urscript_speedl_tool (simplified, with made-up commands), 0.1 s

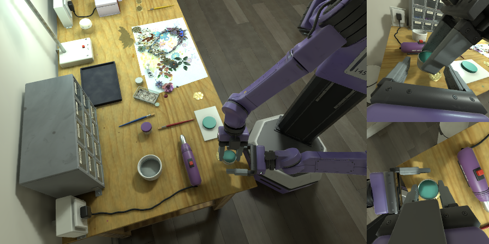R 158 779 281, 0 91 -41, -100 0 1, 51. L 164 806 281, -97 21 11, 11 0 99, 84. Camera 858, -1 88 48, 100 1 0

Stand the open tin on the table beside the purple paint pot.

right: speedl(in_tool([0.008, 0.001, -0.016, 0.00, 0.00, 0.00]), a=5)
right: rq_move(145)
left: speedl(in_tool([0.007, 0.011, -0.009, 0.00, 0.03, 0.00]), a=5)
left: rq_move(27)
